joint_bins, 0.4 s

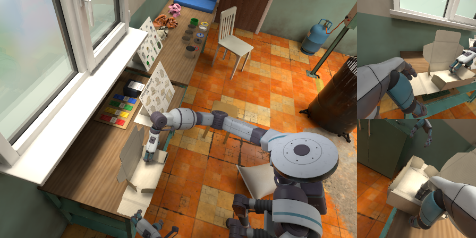R joints 98 31 -52 81 86 -82 -46, 835 -89 32, 0 -4 -100, 9 100 -4, 61, tips 21 22 153, 30 101 155, 6 105 155. L joints 119 83 -89 116 94 -29 40, 707 308 123, 5 -63 -78, -100 2 -8, 93, tips 21 -1 153, 30 -115 154, 6 -115 154. Torso joints 268. Base. Camera 629 639 1328, 8 -64 -77, -95 -27 13

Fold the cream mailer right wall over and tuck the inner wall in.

128 127 127 130 126 128 131 127 128 128 128 129 128 128 127 126 128 126 130 129 126 137 128 121 199 128 128 128 128 128 128 128 128 128 128 128 128 128
